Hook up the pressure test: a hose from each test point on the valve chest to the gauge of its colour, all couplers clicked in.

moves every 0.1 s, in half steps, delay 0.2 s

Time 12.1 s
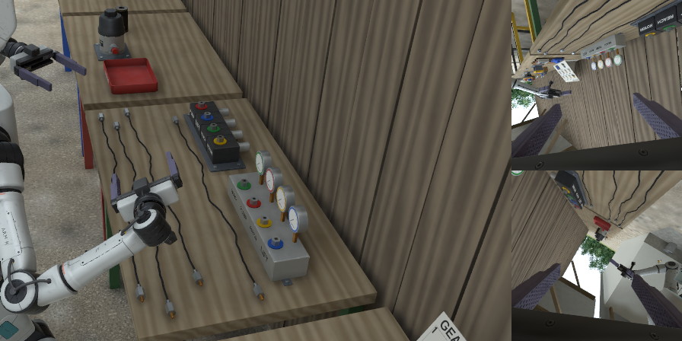C534 R451719570478510597411538476128e402750490 L379721681585512448552499585128e272764691

hold
B501500495
B504500482
B508500465
R501500498 L503500499 B511499450
L503500499 B513499439
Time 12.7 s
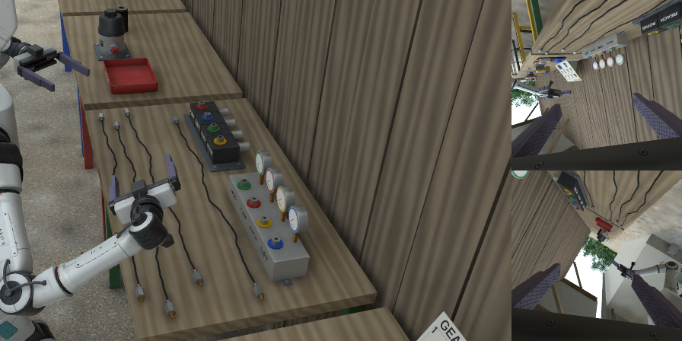C534 R451719565483510598409538481128e398750487 L385720679582512444557499582128e279764694

B514499435
B514500437
R500500500 B512500444
L500500500 B509499455
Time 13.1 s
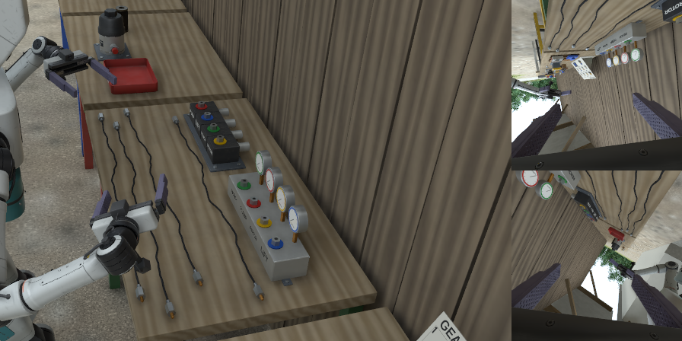C534 R449719544502510600407538498128e383750478 L406721669570512429571499570128e305764704

B506499470
R500500500
R500500504 L498500504
hold
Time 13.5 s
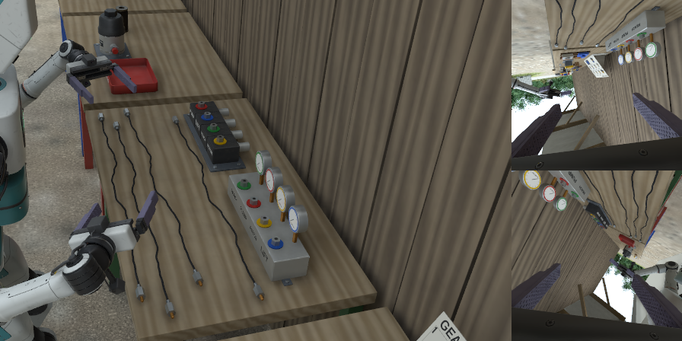C534 R447719534512510599408537507128e374750475 L416721662563512423578499563128e319764707

hold
hold
hold
hold
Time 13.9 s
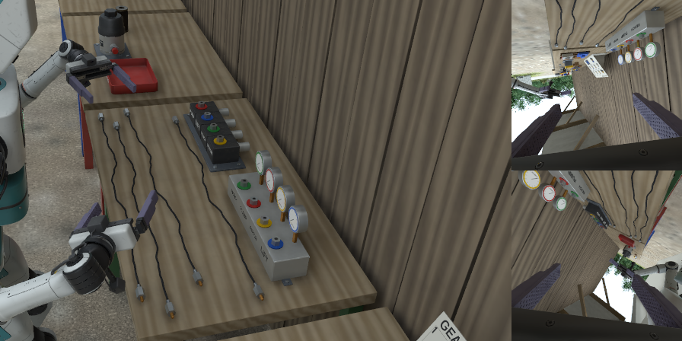C534 R447719535511510599408538507128e375750475 L416721663563512423577499563128e319764707

E508503
E529510
E554518
E566522
E557519
hold
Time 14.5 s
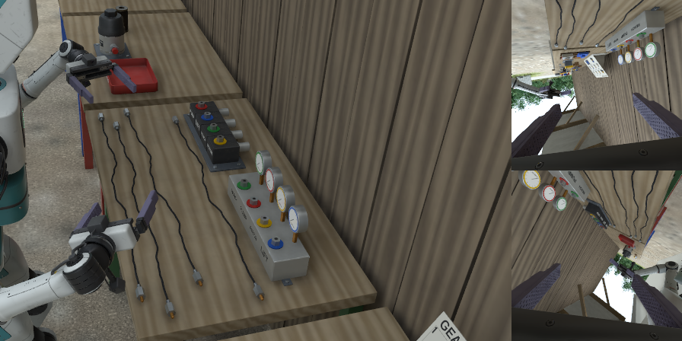C534 R447719535511510599408538507128e375750475 L416721663563512423577499563128e319764707

hold
hold
hold
hold
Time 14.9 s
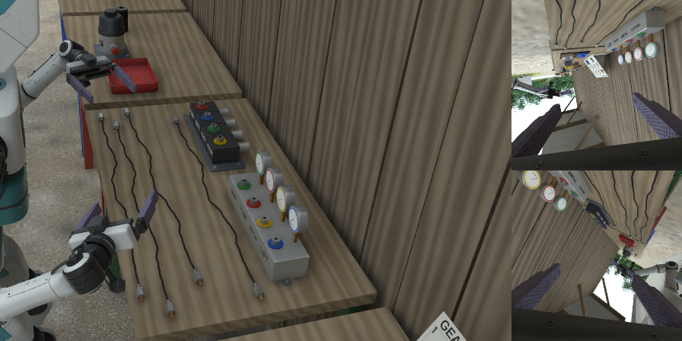C534 R447719535511510599408538507128e375750475 L416721663563512423577499563128e319764707

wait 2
R516490503505502498500 L499508504508504496500
R536478506513506498500 L500516506520510492500
R566464512521514501500 L502526513532516488500
R590456516527520503500 L502534518542520483500
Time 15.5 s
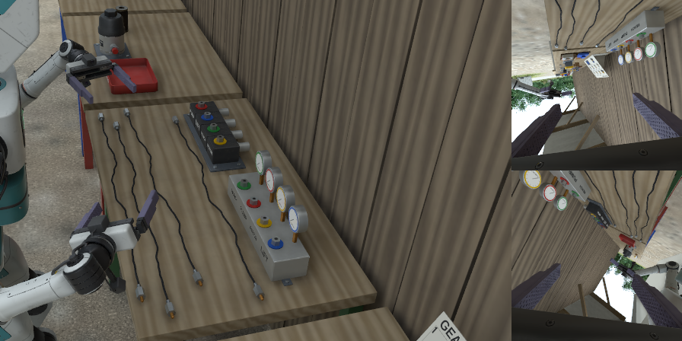C534 R449717535512507599408538509128e377750475 L415722664561514422579495561128e320763708

R600458518527522507500 L505536521546522478500
R603468519525524513500 L509534522546522476500
R603480519523526519500e528492504 L514532522547520474500
R601488520522526522500e525490502 L518530521547518474500
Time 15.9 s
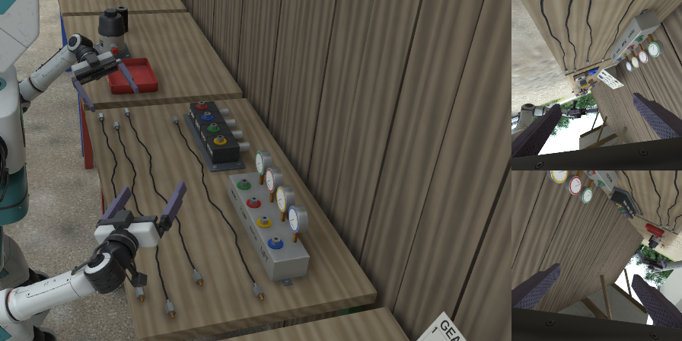C534 R468709539526489596409531528128e385750477 L416729667553530420584467543128e326757714

R595498518519524524500e525492502 L520530522547518474500
R591504517519524524500e526494505 L522528522549518475500
R587510518519524526500 L524526521549518475500
R581514516519524526500 L526526522548518477500
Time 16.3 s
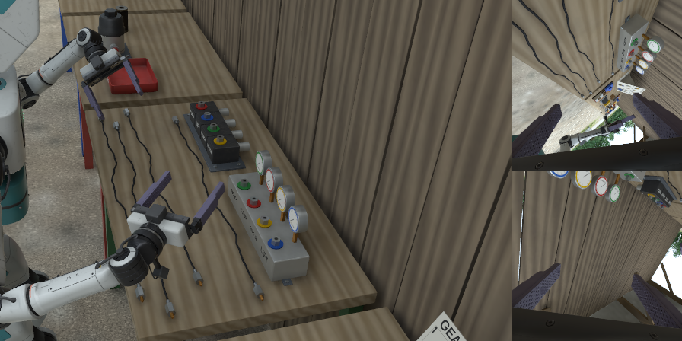C534 R492707544547480586413508549128e391748477 L421736673549550428578438509128e332752717

R578520514519524526500 L528524524548518477500
R574524511519524526495 L528522524548518477495
R569526509519524524500 L528520524548518478500
R564528505519524524490 L528518524550518479490
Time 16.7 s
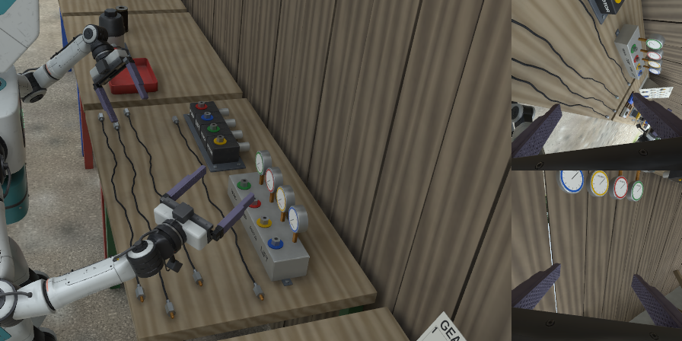C534 R507710547562480576422487561128e396746479 L426741677550564441566428478128e337748719

R561530502520524522500 L527516526550520479500
R558530497521524520494 L526514528549520481494
R554534491521526520500 L524512529550520485500
R551534486519528519494 L521512531551522488494
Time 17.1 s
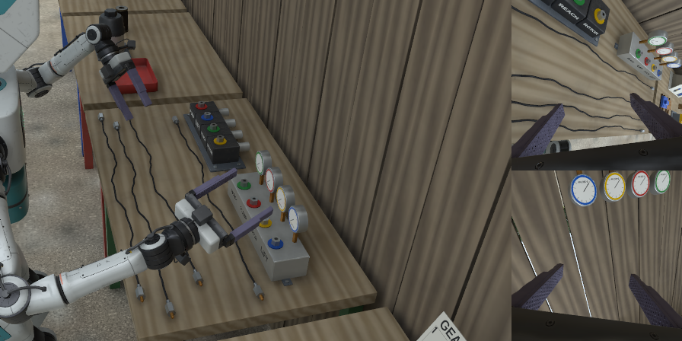C534 R521716548577481561437465570112e401745481 L432745683553574459549434443112e341744721

R547536480517528517500 L520510533551524488500
R546540476517528517495 L520510533550524490495
R546544471515530518500 L520508534551524494500
R546544465513532517494 L517508538550524496494
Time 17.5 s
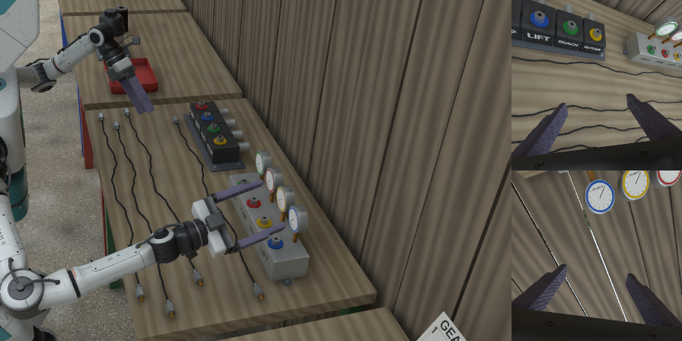C534 R532724544590485541458448574101e406742482 L437747690555581480531458415101e345739722

R543548462509532518500 L514510539549526500500
R540552463506532519494 L513510541549526504494
R538554464503530522500 L513510543551526507500
R537556466502530524495 L510512544549526511495
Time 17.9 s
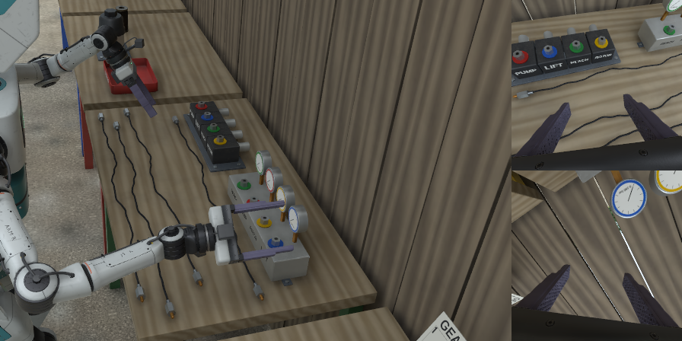C534 R542734537598495517483437576089e413740486 L441749698554584501512493401089e349735723

R532556469500528525500 L507514547548526515500
R528558474499526527494 L504516548547526518494
R524558481498524529500 L504518550545526522500
R518558489498522531494 L501520551541526527494
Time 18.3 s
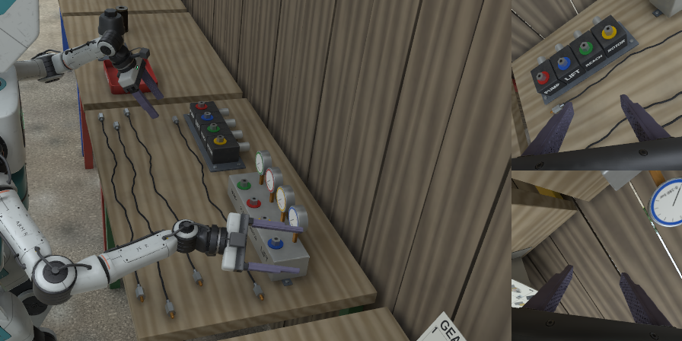C534 R550747530599513496512436576078e420740494 L443752708548585522490530405078e352731723

R512558496495518532500 L501524551540526531500
R506556500497516533495 L501526551539526533495
R498552506496516535500 L499526551536524536500
R492548512496516535494 L499528552533522539494
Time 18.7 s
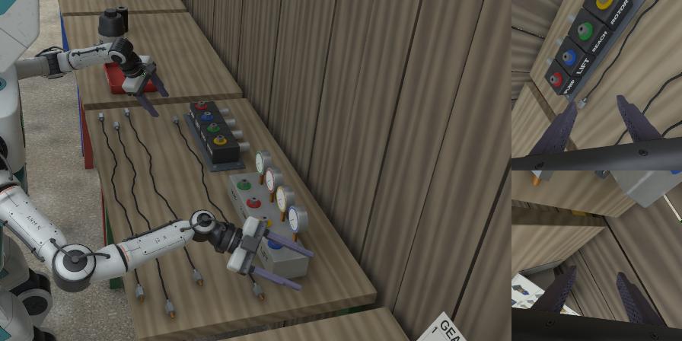C534 R553759527592535480537444574067e428739504 L443757719536584541464553423067e356728722

R485546518496516535500 L501532551530522542500
R478544520496516535494 L502532549527522543494
R471536524497516533500 L503532546527522545500
R462530523497516533494 L505532546526522547494
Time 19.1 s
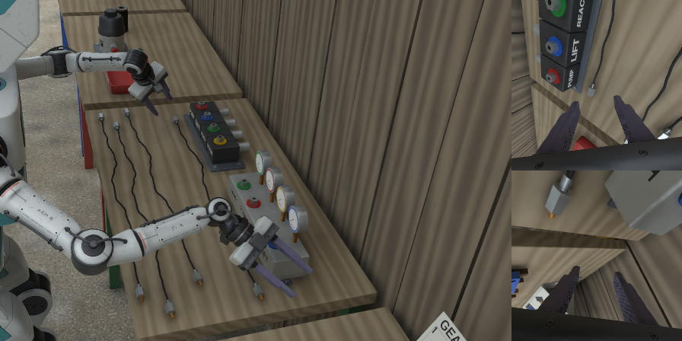C534 R551770530576556469559458569055e435737517 L443764731519581556435553445055e363726719

R455526525495518532500 L510530544523522548500
R449520525493520532497 L513530541522520548497
R443510523492522529500 L520528534520520545500
R443502518491522526500 L526526530519522543500
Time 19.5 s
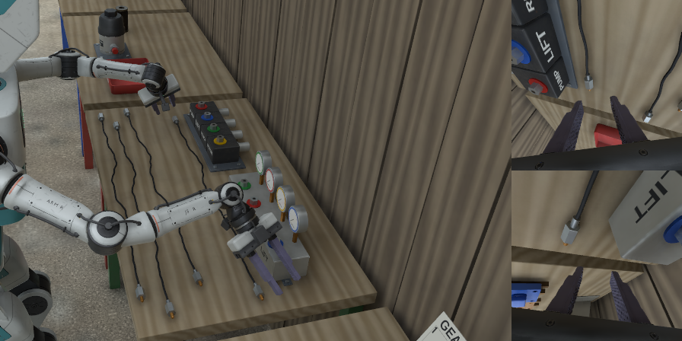C534 R542776536556572458576477561046e439733530 L445770741501573568412533466046e373725713

R448496516491520520500 L526518522517520538500
R456494512492518516500 L526510516515516531500
R470494507494512511500 L520504509511510518500
R482496504496508505500 L514502503507508511500
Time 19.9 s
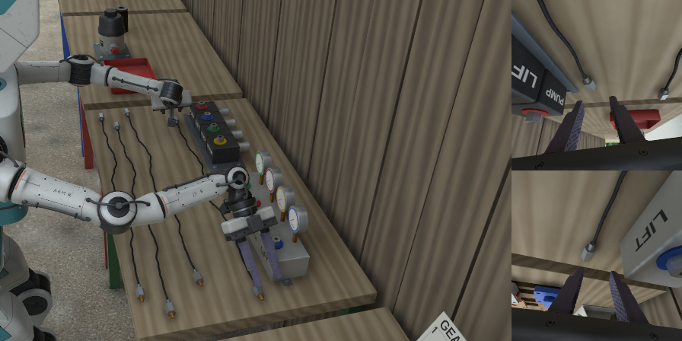C534 R531777540535577446587495550046e441729541 L450775747490561578402507482046e384725703

R491498501 L506502500
hold
hold
hold
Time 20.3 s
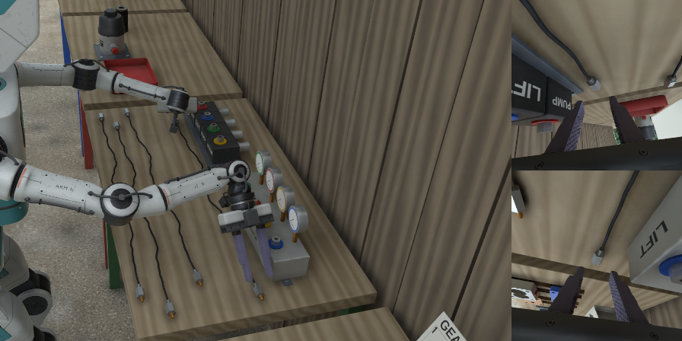C534 R527776540529576443589500545046e441728543 L452776748489557581401500487046e386725700

R501506496 L500500506491494497495
R502512494 L498502512479490495500
R502518494499500502500 L498510512473488493500
R502518494 L497520508469484491500
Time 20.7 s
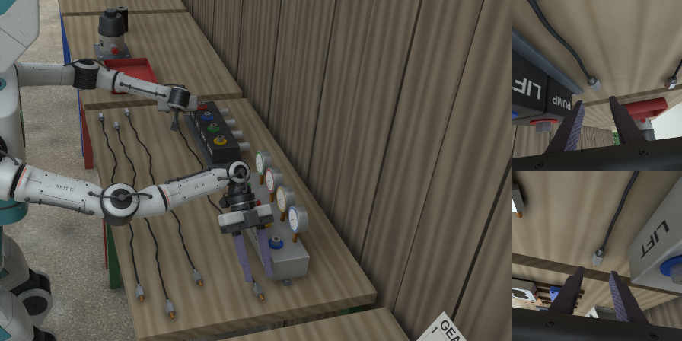C534 R527777540529576443589500545046e441729543 L452776749487563576401501483046e386724700

R503518497 L499526502467484493500
R502520494502500501500 L500526500467484493500
R501520496 L502526501471486492500
R501520498 L502524501479490493500
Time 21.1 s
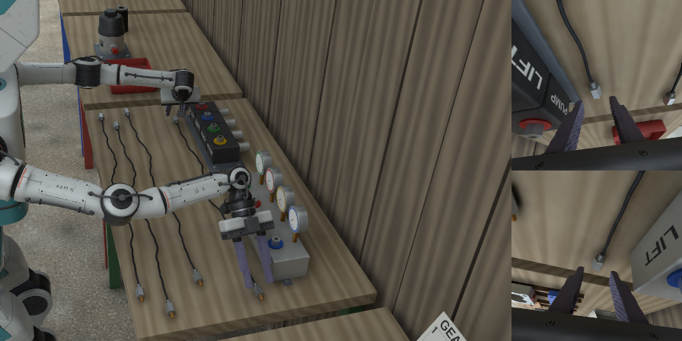C534 R528781539529577443589500545046e441729544 L452781750483581557404500471046e390721696

R502518501 L500522500489494496500
R502514501 L500518500e521494465
R500510500 L500512500e511500481
R500506500 L500506500500500500500
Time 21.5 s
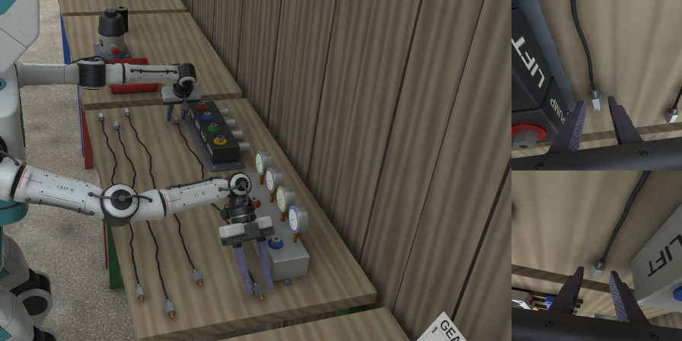C534 R528785538529577443589500545046e441730545 L452786750483587547406500466041e395719688

hold
hold
R500500500500500500460 L500500500500500500460
R500500500500500500460
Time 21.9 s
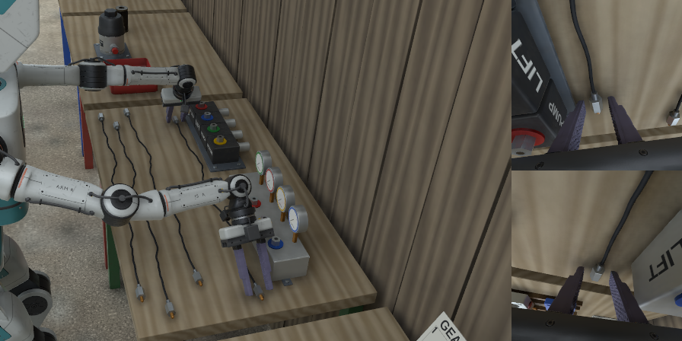C534 R528786538529577443589500545046e440731545 L452786750483587547406500466041e395719688

R500500500500500500460
hold
R500500500500500500464
hold
hold
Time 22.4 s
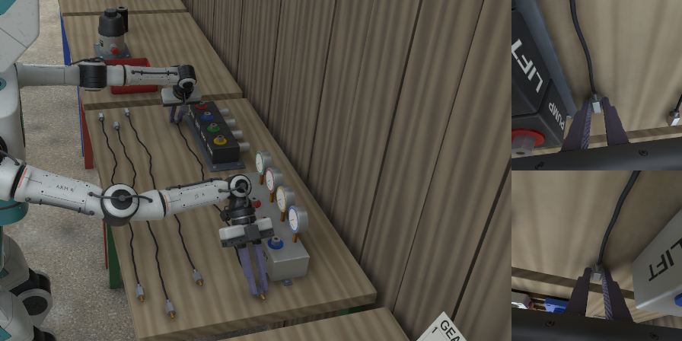C534 R528786538529577443589500545020e440731545 L451786750483587547406500466020e395719688

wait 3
R500494500503502497500 L502496501499498496500e485508531
R499484502506504494500 L504490501499498491500e464514562
R497470508514506490500 L500480500497496484500
R496460511520508484500 L499474496493492477500
R491452520524508481500 L501464492493492472500
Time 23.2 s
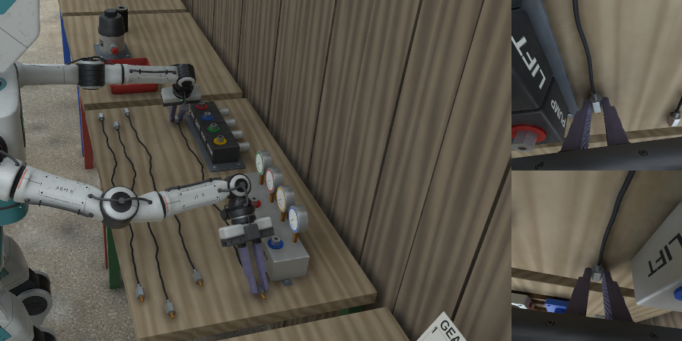C534 R528783539531579447590494543020e440732541 L452784750488588546407506464020e388721699

R487446531526508479500 L504456489492492470500
R485446543528508480500 L507454486490492467500
R485452550530508481500 L508456482490492467500
R483460555530506481500 L510458478490492467500
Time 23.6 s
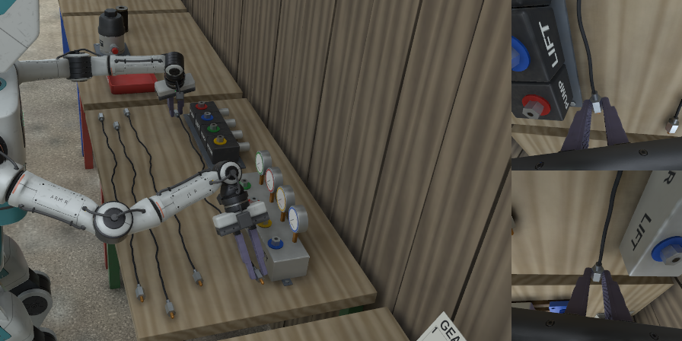C534 R526773544540582458590474535020e439735530 L453777749504591541412523458020e374723713

R482464559530506481500 L512460477490494467500
R481468561532506481500 L514462473490494469500
R482470564532504481500 L514464471488494468500
R482474564532504481500 L517468468488496468500
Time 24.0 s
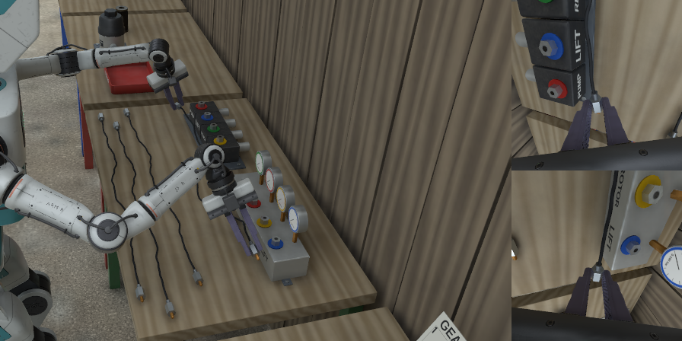C534 R522764557551583476586454523020e437739527 L455768744525590536422540451020e364724719

R481476566533502484500 L518470466488496468500
R483480566532502486500 L521472465486496468500
R483482568534502487500 L521474465485496469500
R483482568534500487500 L521478463483496469500
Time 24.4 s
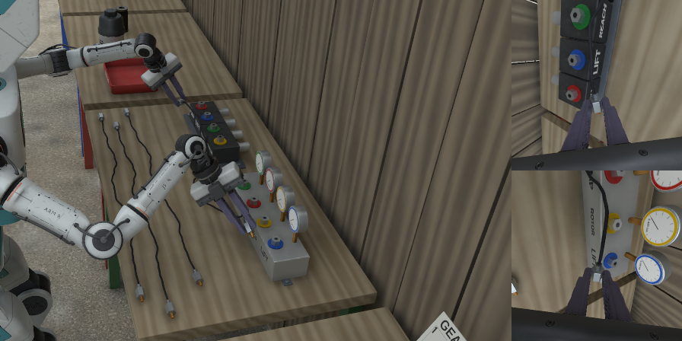C534 R518758571561579494579440507020e434745527 L458760737545585529436553444020e356727722

R483484566536500489500 L522478461483498471500
R485486569536500494500 L523480464480498472500
R486488571535500495500 L526482462478498471500e477510505
R486490571537498498500 L528486461478496473500e480514502
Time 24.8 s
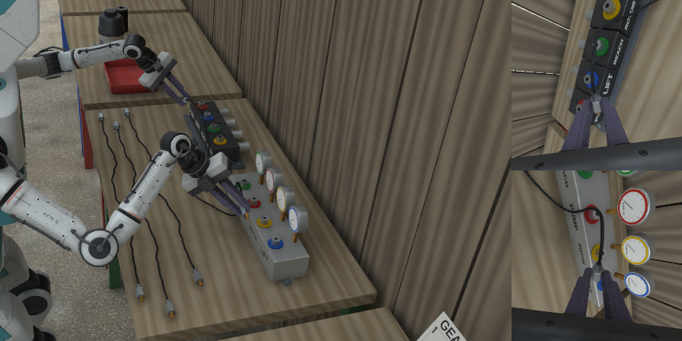C534 R514754586568572514574433489020e430751530 L463755728563575520451558436020e351731723

R486492569537498502500 L528490463477496475500
R488494570535500508500 L531492464474498478500
R490496571534502512500 L533494467471496479500
R491496573533502514500 L536498468470494483500
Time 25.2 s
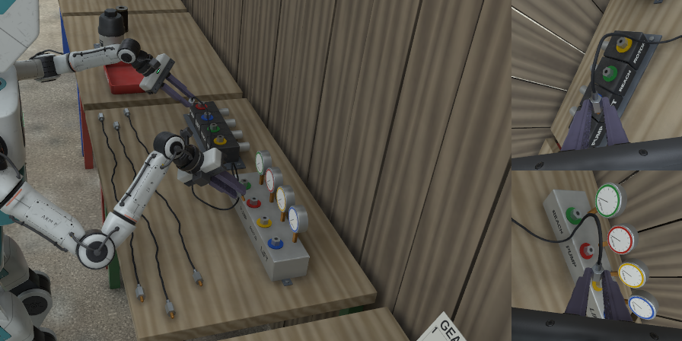C534 R511752601567566534574439472020e428756536 L469753720576564510464555424020e348735723

R494498572532502517500 L538502469469494487500
R499502570531504521500 L540506476468494489500
R504506569528506523500 L540510482468492493500
R509510560526508524500 L538512488468490495500
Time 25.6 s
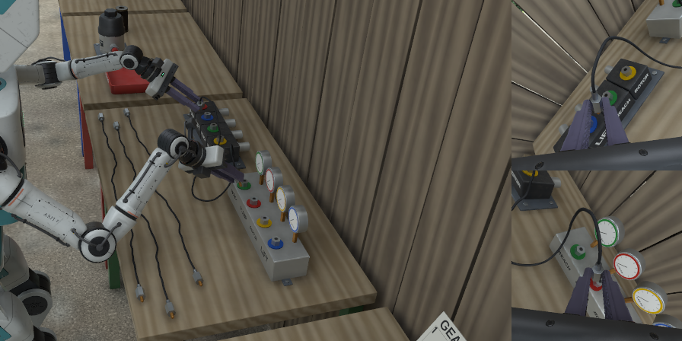C534 R510752617560564548580458457020e427756546 L477752713583556499473539412020e352740720

R516512550525510526500 L534510495467488497500
R518514538522512527500 L526512498468488500500
R519512526521512524500 L520510503470486500500
R514510513516510520500 L514506503477488500500
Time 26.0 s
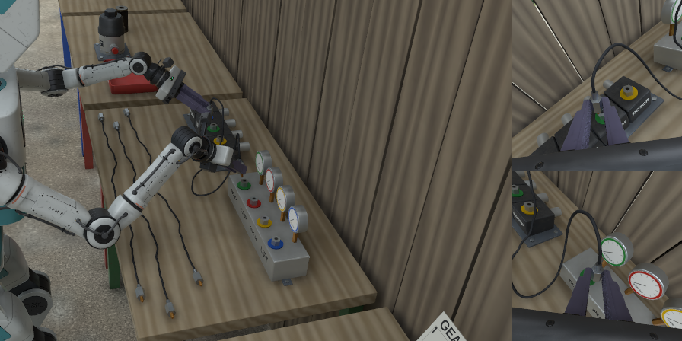C534 R513755630550564558582486444020e428753556 L486755711585553491482513403020e357743716

R511506506510508514500 L508504501485492501500
R506502502506504508500 L504502501494494500500
L501500503498498499500
hold
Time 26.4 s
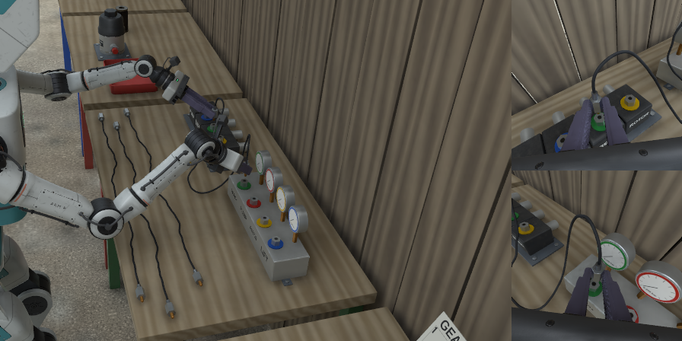C534 R515756632546565561579501439020e429751558 L488757712585552491489501401020e359744714

R500500500
hold
hold
hold
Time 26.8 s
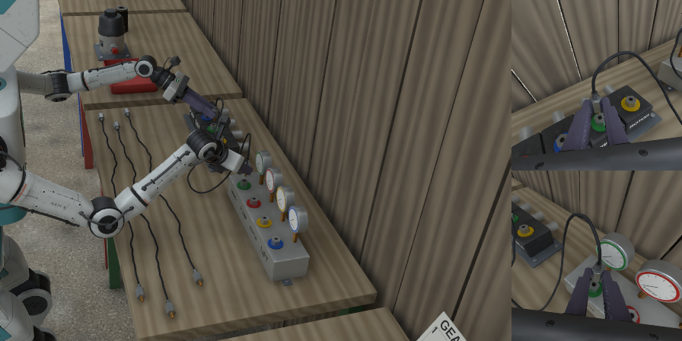C534 R515756632546565561579501439020e429751558 L488757712585552491489501401020e359744714

hold
hold
R498512499501502498500 L498510499498498499500
R497522501 L496518499
R497522501 L496520499
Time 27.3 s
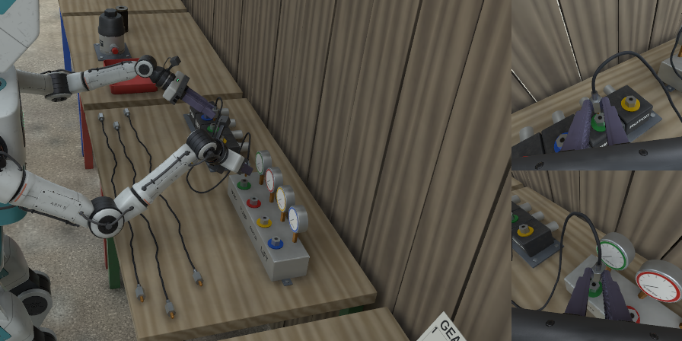C534 R515757632546565561579501439020e428752558 L488757712585552491489501401020e359745714

R500516500 L498516499
R500514500 L500514500499500502500
R498514499499500502500 L500514500
R501518498 L498516499
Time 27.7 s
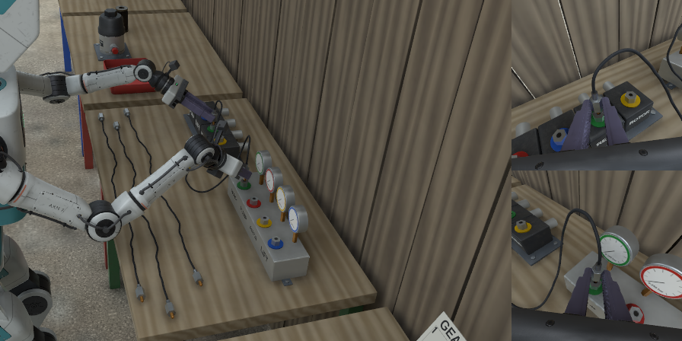C534 R515761632547564561579501439020e427754558 L488761712585551491490500401020e358746713

R501520498 L498518499
L498518499501500504500
R501518498497500503500
hold
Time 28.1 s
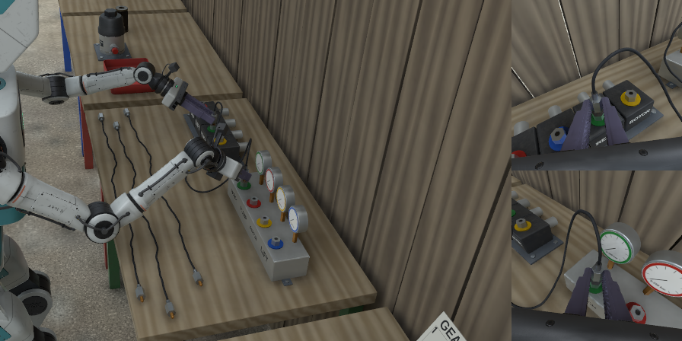C534 R515762632547563561579501439020e426755557 L488762712586550491490500401020e358747713

hold
hold
hold
R501518498 L498518499500500506500
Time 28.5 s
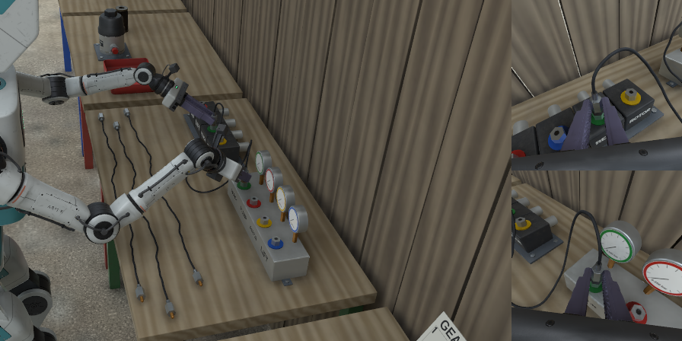C534 R515763632547564561579501439020e426755557 L488762712586551491490500401020e358747713

R499526497495502502500 L498526499499498508500
R497536497494514504500 L496534501499486510500
R497542497494528506500 L496542501500474513500
R497544497493534508500e474522527 L494544498500466513500
R497546497494536511500e474516533 L494546498498464512500
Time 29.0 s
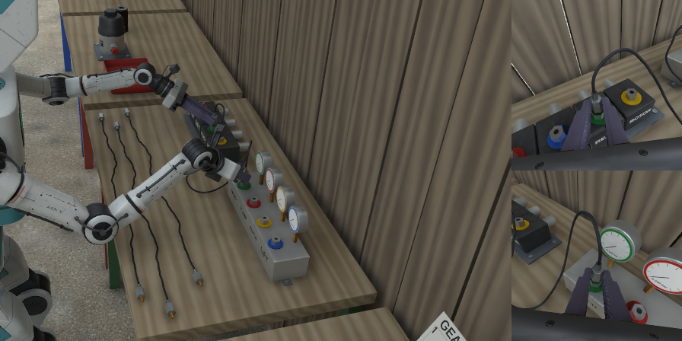C534 R515763632552563558574500433020e423757559 L488763712586552498497500400020e358748712

R497546497494538513500 L494546498496464511500
R497540497494538511500 L494540498494464511500
R497540497496536511500 L494540498494462511500
R496540499496536511500 L496540499496462511500
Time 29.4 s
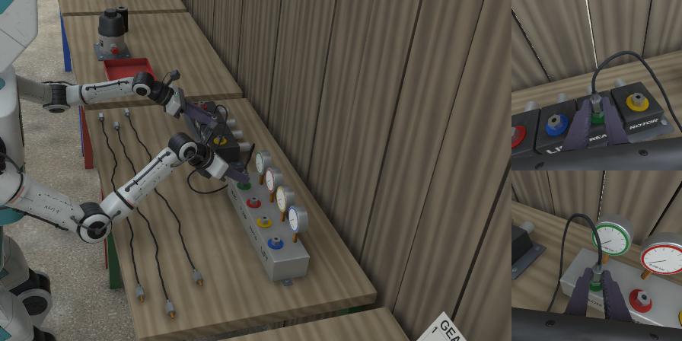C534 R515764632566563541553500415020e418760566 L488764712583552521525500403020e362753705

R496540499496538511500 L497540497494464511500
R496542499496538511500 L497540497494464511500
R496542499498538512500e498478535 L497540497494462511500
R496542499498534512500e510476520 L495542496492466510500
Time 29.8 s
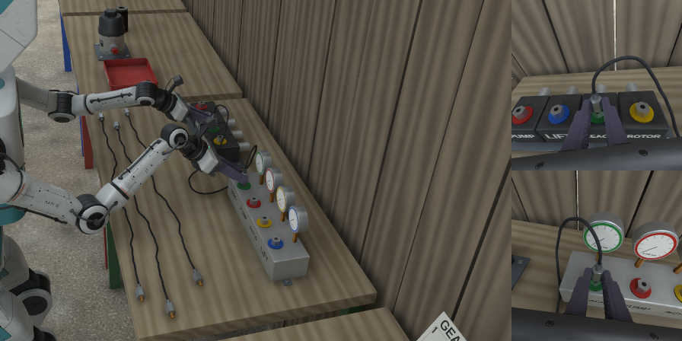C534 R515764632576562519525500403020e416757574 L488764712573552546553500415020e370755696

R496542499498508512500e511494493 L495542496492494510500
R496544499498478512500 L497542497492522510500
R497544497498464512500 L497542497494536511500
R497544497496462511500 L494544498494538511500
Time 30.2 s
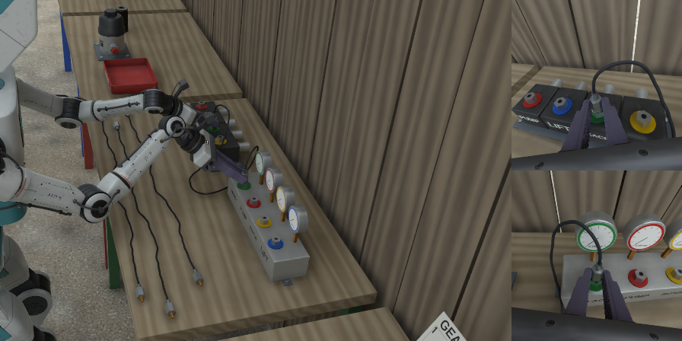C534 R515764632577562513515501401020e418756573 L488764712568552552561499421020e372755694

R497544497495464513500 L494544498494538511500e459492545
R497544497494464513500 L496544499496536511500
R497544497494462511500 L496544499497536514500
R497544497494462511500 L496544499497536514500
